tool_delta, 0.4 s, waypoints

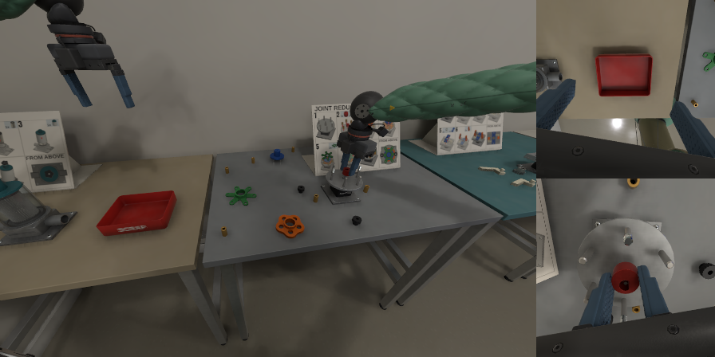R 281 340 531, 0 100 0, 43 0 -90, 28. L -420 108 495, -1 100 0, 100 1 -8, 110. Base. Camera 451, 0 58 81, 100 0 0

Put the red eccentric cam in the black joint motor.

R500500510500500500472 L500500500 B500500500
